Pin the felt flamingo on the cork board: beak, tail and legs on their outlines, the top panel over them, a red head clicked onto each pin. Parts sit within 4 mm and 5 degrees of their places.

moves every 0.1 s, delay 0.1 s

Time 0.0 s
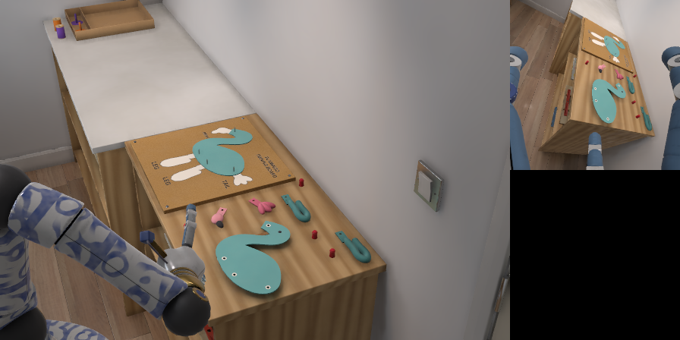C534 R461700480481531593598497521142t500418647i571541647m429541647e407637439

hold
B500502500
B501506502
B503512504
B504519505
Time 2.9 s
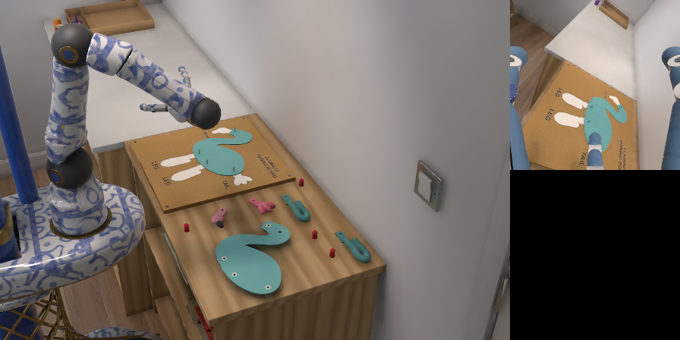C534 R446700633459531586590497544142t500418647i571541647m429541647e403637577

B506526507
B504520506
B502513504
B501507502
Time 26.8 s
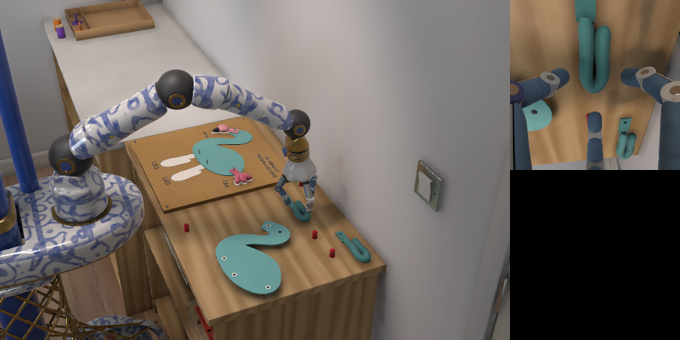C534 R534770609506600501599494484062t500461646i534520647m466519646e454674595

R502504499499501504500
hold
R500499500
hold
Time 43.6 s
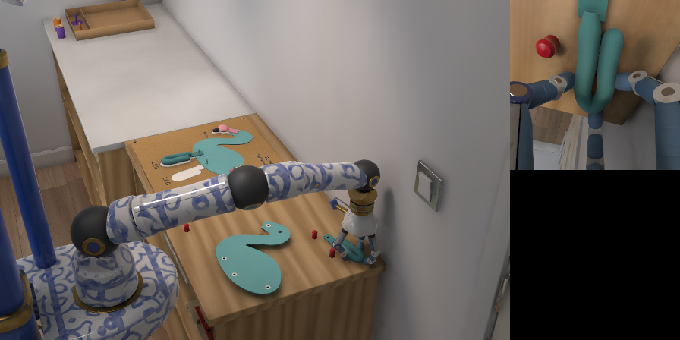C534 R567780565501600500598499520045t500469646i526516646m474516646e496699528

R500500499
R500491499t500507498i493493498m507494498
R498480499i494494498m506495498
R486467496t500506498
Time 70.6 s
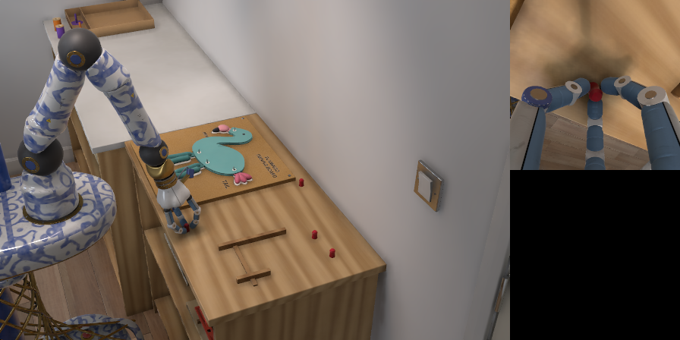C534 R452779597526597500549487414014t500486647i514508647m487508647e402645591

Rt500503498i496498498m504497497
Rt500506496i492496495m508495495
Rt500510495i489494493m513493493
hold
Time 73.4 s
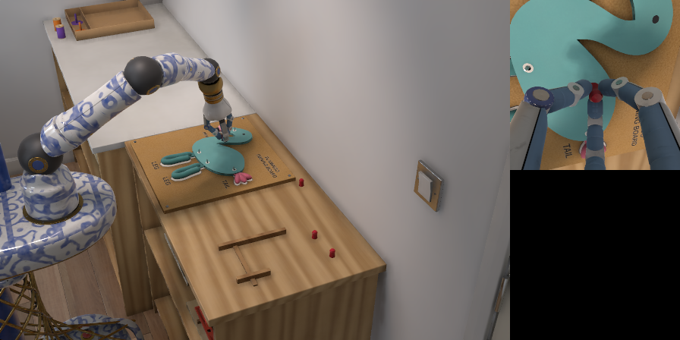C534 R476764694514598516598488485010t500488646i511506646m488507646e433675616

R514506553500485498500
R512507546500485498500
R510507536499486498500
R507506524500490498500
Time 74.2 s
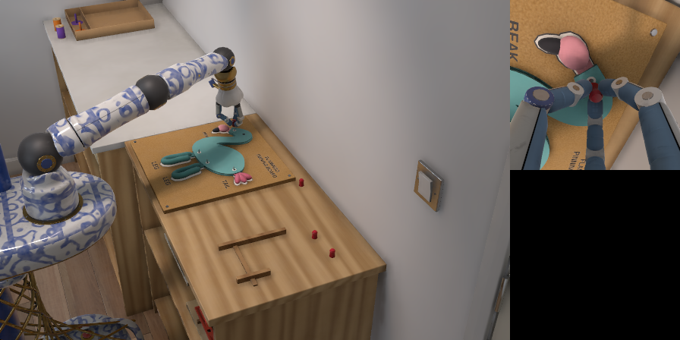C534 R483769723510598517598487517010t500488646i511506646m488507646e430702646

hold
R500499500
hold
R500500500501500500500t499510495i488493493m514491492
R500502499502500501500t499511494i487492492m515490491
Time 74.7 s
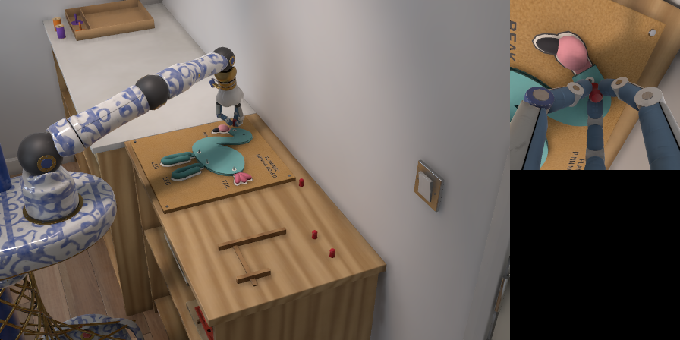C534 R483769723511598517598486517010t500488646i511506646m488507646e430702646

R500504499501500502500t499511494
R500505499t499511494
R500507500
R500507500
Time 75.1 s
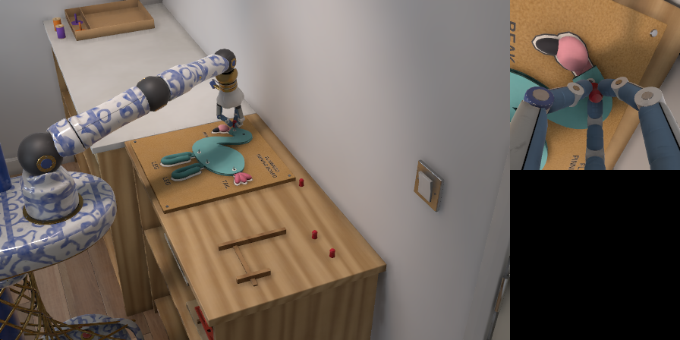C534 R483770723509598518598488517009t500488646i511506646m488507646e431703646

R500507500
R500508500
R500509500
R500510500
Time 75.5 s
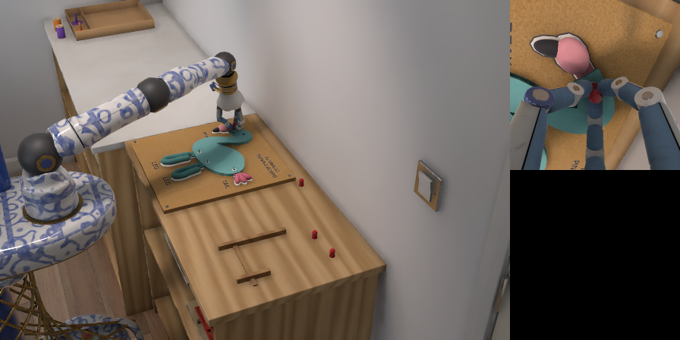C534 R483773723509598518598488517009t500488646i511506646m488507646e431704646

R500511500
R500510500
R500508500
hold
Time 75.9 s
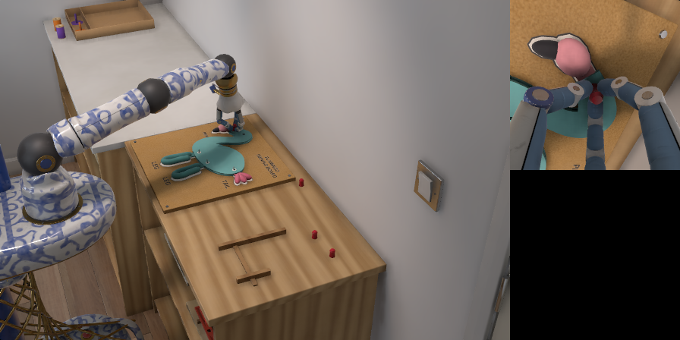C534 R483774723510598518598487517009t500489645i511505645m489507646e431704646

R501506500
R501503500t499510496i486494493m514489492
R500500500
R500499500
R500499500
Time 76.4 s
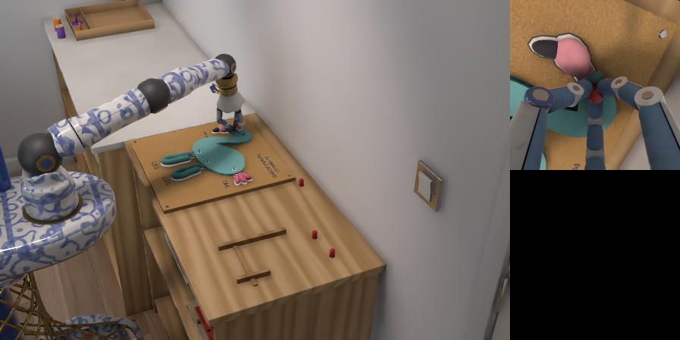C534 R483774723509598518598488517009t500488646i511506646m489507646e431704646

R500499500
hold
hold
hold
hold
hold
R500499500t499511494i486495492m515489490
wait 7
Rt499507497i491497496m510493494
Rt500502499i498499499m502498499
Rt500499500i501500500m499500500
R500499500t500499500i501501500m499501500
Rt500498500i501501500m499501500
Rt500498499i502501499m498501499
hold
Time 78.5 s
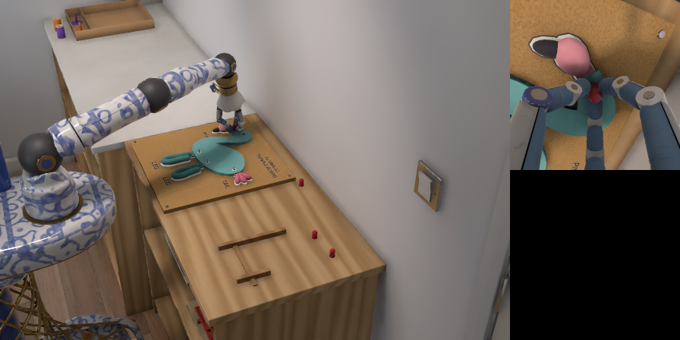C534 R483773723509598518598488517014t500485647i513507646m486508647e431704646

Ri501501500
R500497499501500500500t500499500
R499490496505500499500t500499501i501501501e511486479
R498486492508500498500t500499501e515476467
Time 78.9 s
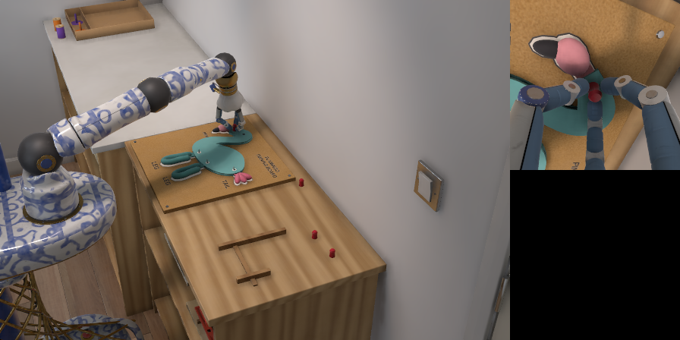C534 R483773723509598519598487517017t500484646i514508646m485509646e431703645

R498490488509500497500
R496499488507500498500
R497506492504499499500i500501500
R498508497502499500500
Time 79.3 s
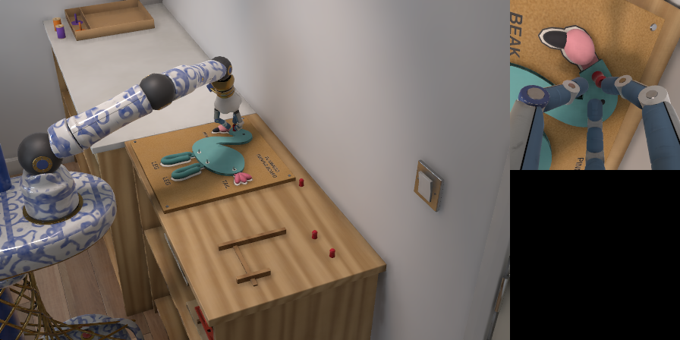C534 R482770719513595530597482515018t500483647i515508646m485509646e436694632

R500510500
R500512500
hold
hold
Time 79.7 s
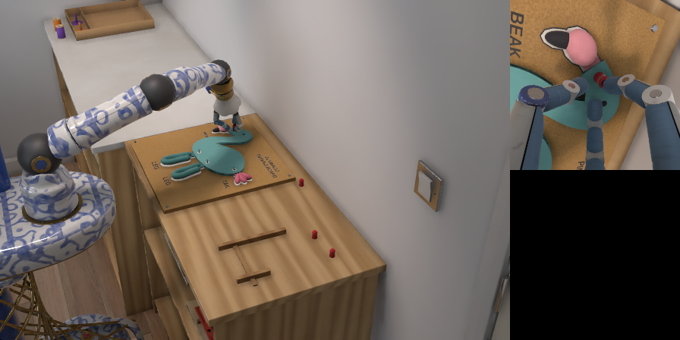C534 R482771719513594532597481515020t500483647i516510645m485509646e437693629

R500504500i498499502
R500497499
R500491500i497498502
R501487498
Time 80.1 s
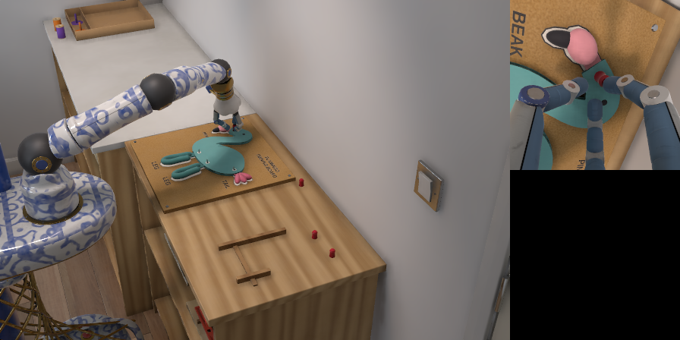C534 R482770719513594531597482516019t500483647i516509647m485509646e437693629

R504484487500502500500i499499500
R508484473500505499500t500498500i502501499m498501500
R513487458501509498500t500496500i504502499m497502500e501475464
R516492448502512497500e500474457
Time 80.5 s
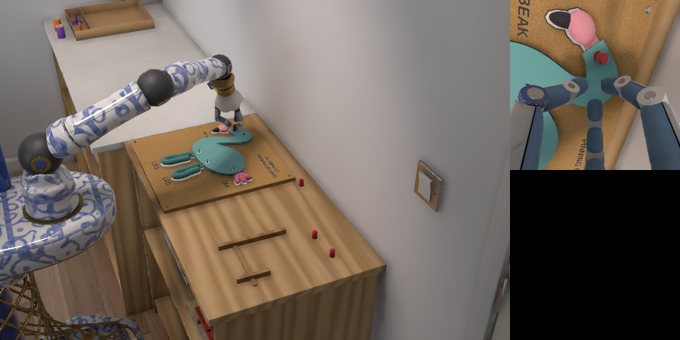C534 R484764711515594531598481511020t500482647i515509647m484509646e436687625

R518495443503514497500i503502500e496474456
R518497441503515497500e492474460
R517498442502516497500e490476465
R518499442502516497500e488478469
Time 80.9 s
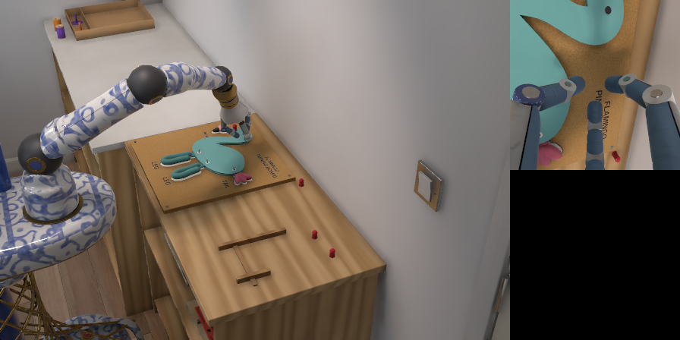C534 R492762688526592531597476490026t500479647i518511647m482511646e435676607

R518500442502516496500e487481472
R518501443502515496500
R518502443502516496500
R519502443502516496500
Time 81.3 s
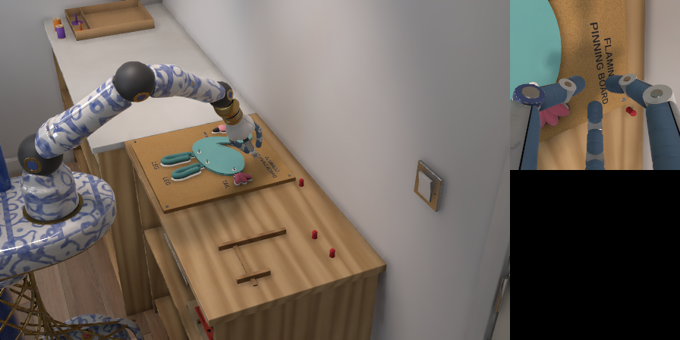C534 R500762664537589527590472468026t500479647i518511647m482511646e430668595

R519502443502516496500
R520503443502515495500e491491488
R520503443501515495500e493493491
R520504444501516495500e495495495
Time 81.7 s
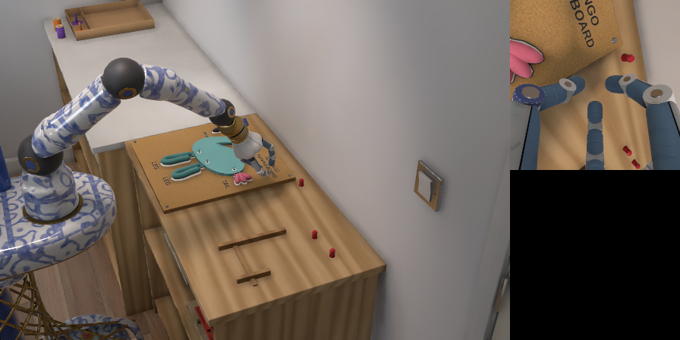C534 R509763640548585521579468448026t500479647i518511647m482511646e425663589

R520504445501516495500e497497499
R521506445501515495500e499499502
R522506444501515495500
R523507446502515495500
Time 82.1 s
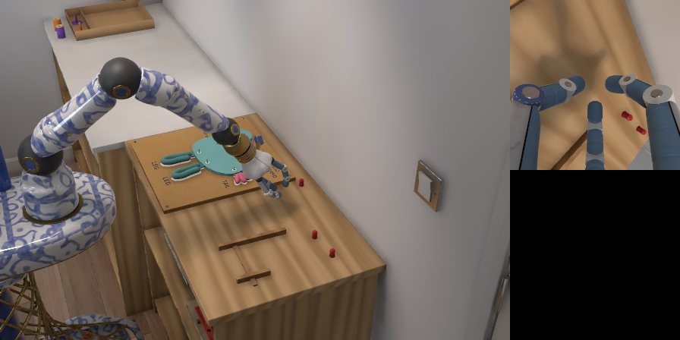C534 R518765617557582511563465431026t500479647i518511647m482511646e424662587

R523508447502515495500
R523509451502515495500
R522510460503514495500
R519509469503513495500
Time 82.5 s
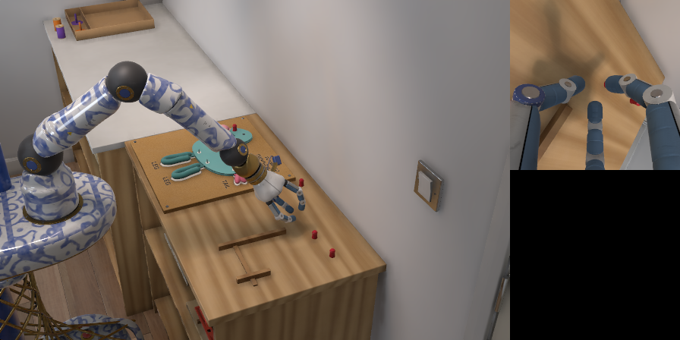C534 R527769596563578501545465418026t500479647i518511647m482511646e427665589

R515507479502510495500
R510504489502506497500
R505501496501503498500
hold
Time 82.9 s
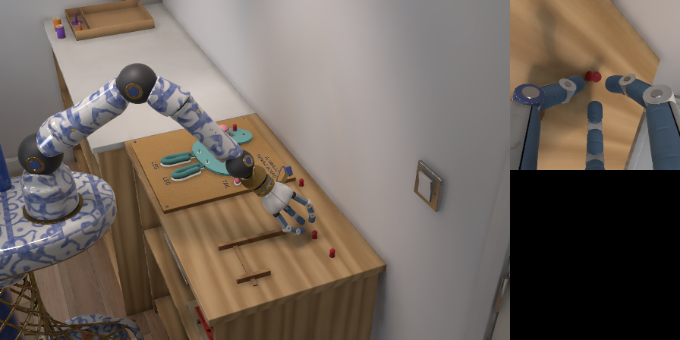C534 R533772588567574496533466412026t500479647i518511647m482511646e431670596

hold
hold
R504504500
R508509501
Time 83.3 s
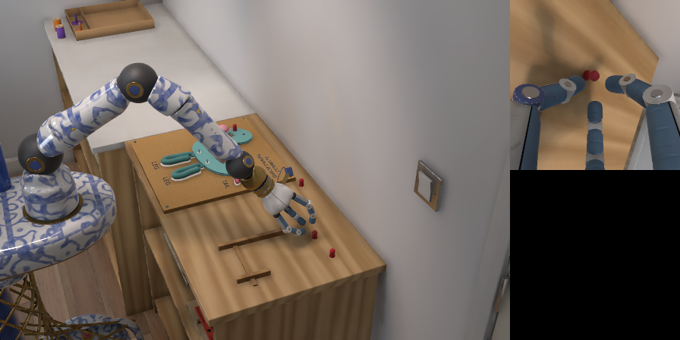C534 R533772588567574496532466412026t500479647i518511647m482511646e432670598

R510511501
R510511500
R509509500
R507508499t500503500i497498500m502499501
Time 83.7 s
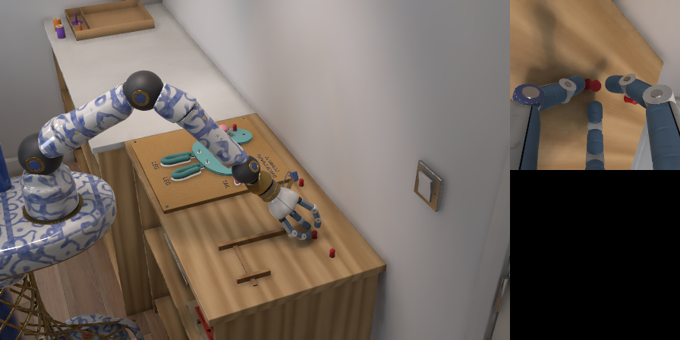C534 R537776588567574496532466412026t500479647i518511647m482511646e435675596

R505505499t500505500i495497500m504498501
R503504500t500505500m504498500
Rt500505500i495497500m505497500
R501500500t500505500i495497500m505497500
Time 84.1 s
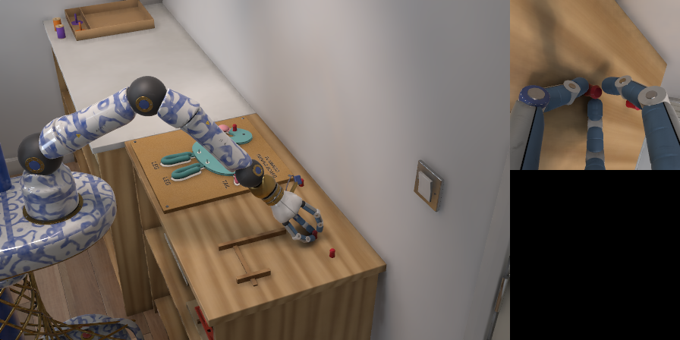C534 R539779588567574496532466412017t500484647i514508647m485509647e437678595

Rt500505500i495497500m505497500
Rt500501499i498499499m502498499
Rt500504497i493496496m506496496
Rt500507495i489494493m510494493
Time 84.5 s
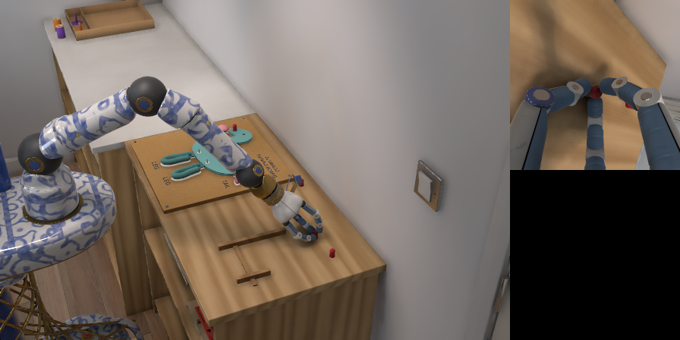C534 R539779588567574496532466412013t500486647i512507648m487508648e437678595

Rt500509496i488493493m512493493
Ri489494494
hold
hold
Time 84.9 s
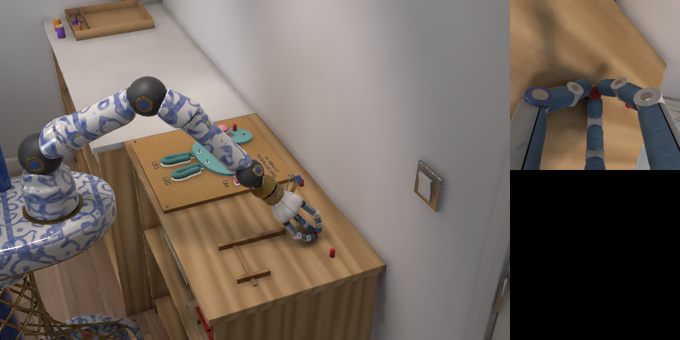C534 R539779588567574496532466412010t500487646i511506646m488507646e437678595

R500496500
R500491500
R499483501
R496477505500499500500
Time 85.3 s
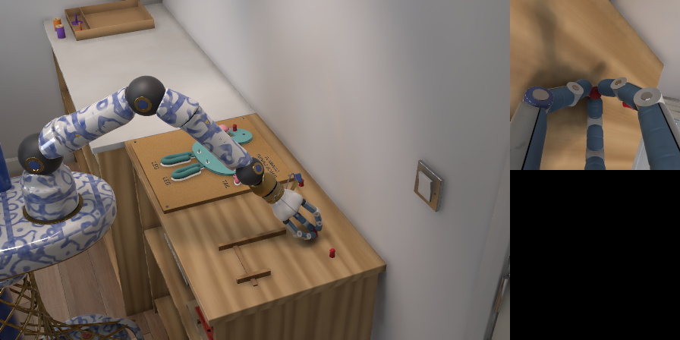C534 R539776588567574496532466412010t500487646i511506646m488507646e436677594

R487476517499497501500
R478478529499494501500
R471482540499492501500
R467486545499491502500
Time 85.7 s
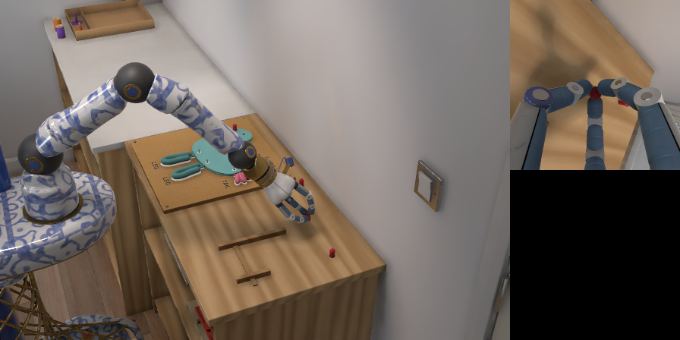C534 R533767596567574499537465414010t500487646i511506646m488507646e431669595

R465491548499491502500
R463494549500491502500e477481538
R463496550500490502500e476484537
R463497549500490502500
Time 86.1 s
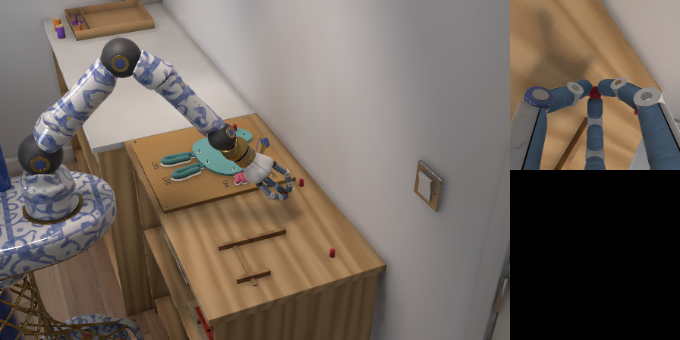C534 R518763616565576507549465420010t500487646i511506646m488507646e421659609

R463499549500490502500
R464501549501490502500
R464503549501490502500
R464504548501490502500
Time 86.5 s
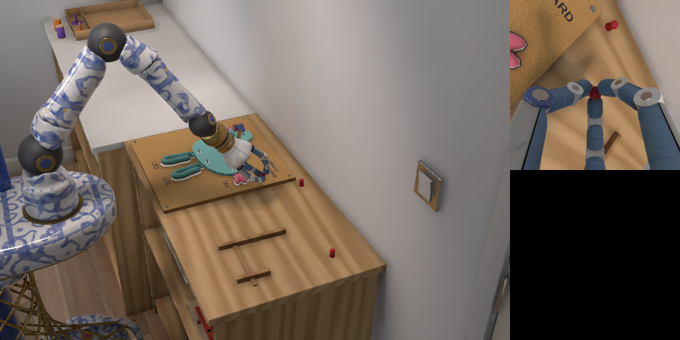C534 R503763636562577517561467428010t500487646i511506646m488507646e411654622

R465505548500490502500
R467506544500490502500e484498518
R472508537500490502500e488501516
R478509530499491502500
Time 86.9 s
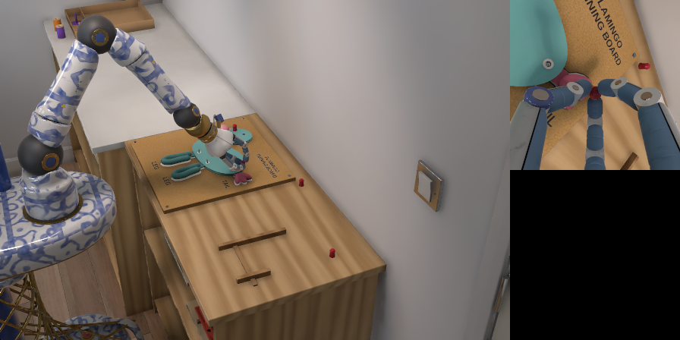C534 R488765655557578525571468437010t500487646i511506646m488507646e403652630

R486509520499494501500
R492506512499496500500
R496503505500498500500
hold
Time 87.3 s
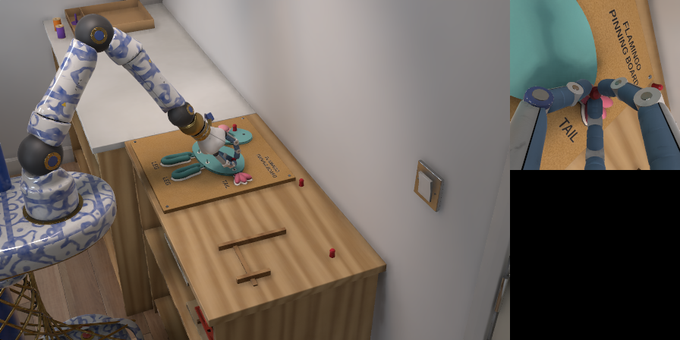C534 R483768663554579529576468444010t500487646i511506646m488507646e400654635

Rt500508496i490496495m510492494
hold
R500501500500500501500t500510495i488494494m512492493
R499503500500500504500t500511494i487493492m514491491
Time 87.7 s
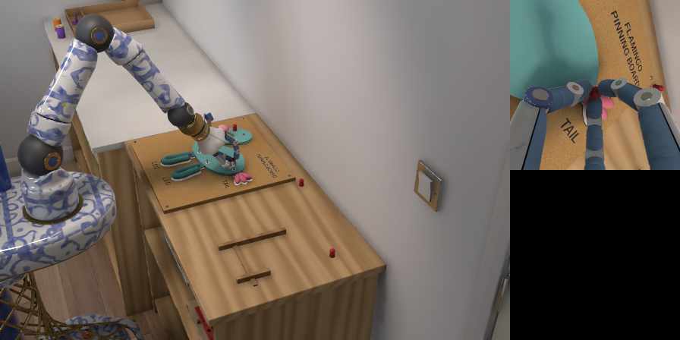C534 R482768663554579529577469444010t500487646i511506646m488506646e401654635

R500503500499500506500m515491491
R502502500t500511494
R502504500
R500507500
